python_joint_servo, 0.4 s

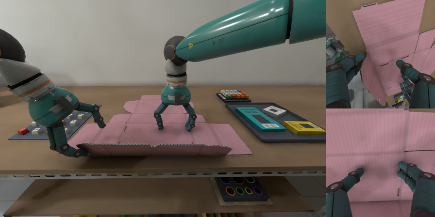R joints 85 21 -84 54 -92 75 -40, 548 -39 19, 1 -1 -100, 1 -100 1, 77, tips 0 -48 145, 12 47 146, -12 47 147. L joints 52 64 -55 107 -104 63 34, 457 196 47, 20 -32 -93, 93 -25 28, 70, tips 0 44 144, 12 -43 146, -12 -43 145. Torso joints 486. Base. Head 0 28. Camera 197 0 272, 88 0 -47, 0 -100 0
right.servo_j([1.491, 0.367, -1.467, 0.938, -1.602, 1.301, -0.706])
right.gripper.move(0.077)
right.move_thumb(0.000, -0.048, 0.145)
right.move_index(0.012, 0.047, 0.146)
right.move_middle(-0.012, 0.047, 0.147)
left.servo_j([0.911, 1.109, -0.957, 1.875, -1.823, 1.098, 0.594])
left.gripper.move(0.070)
left.move_thumb(0.000, 0.044, 0.144)
left.move_index(0.012, -0.043, 0.146)
left.move_middle(-0.012, -0.043, 0.145)
torso.move(0.486)
base.move(0.000, 0.000, 0.000)
head.move(0.002, 0.489)

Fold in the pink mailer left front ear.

right.servo_j([1.481, 0.346, -1.482, 0.914, -1.616, 1.289, -0.713])
right.gripper.move(0.085)
right.move_thumb(0.000, -0.054, 0.146)
right.move_middle(-0.012, 0.050, 0.148)
left.servo_j([1.051, 0.950, -0.971, 1.598, -1.705, 1.215, 0.483])
left.move_middle(-0.012, -0.043, 0.146)
torso.move(0.485)
